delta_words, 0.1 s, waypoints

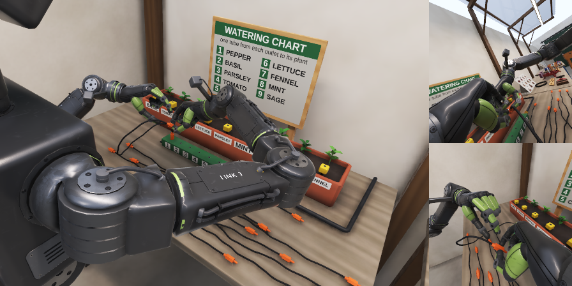R -93 461 751, -64 75 -18, -26 1 97, 2, tips 18 34 106, 18 57 108, 6 45 63, -10 43 56, -22 41 51. L -121 422 763, 72 64 -25, -67 74 -4, 23, tips 15 -20 125, 15 -73 125, 6 -43 74, -10 -40 66, -21 -39 59. Base. Camera 664, 4 56 83, 100 -8 0

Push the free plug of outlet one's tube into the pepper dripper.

R down 1 away 1 tipaway 0 close 2t500504497i501492496m500500500r500500500l500500500 L near 1 tipaway 0 close 1t500500500i500500500m500500500r500500499l500500500 B500500500
